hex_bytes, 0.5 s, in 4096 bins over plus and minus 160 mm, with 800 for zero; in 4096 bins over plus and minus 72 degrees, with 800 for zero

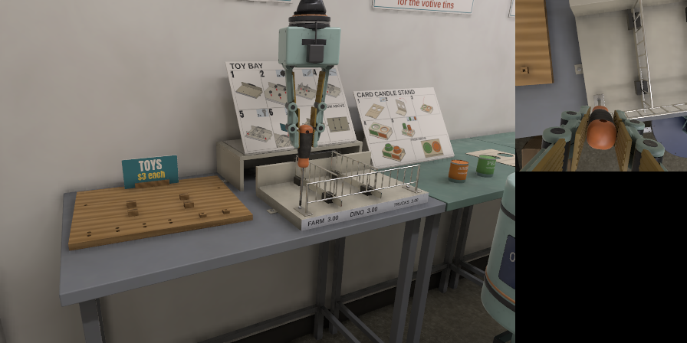R 112 195 867, 0 100 0, 99 0 17, 31. Base. Camera 411, 0 31 95, 100 0 0

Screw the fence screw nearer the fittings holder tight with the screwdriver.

8217CE8047F97F9327E02800800800
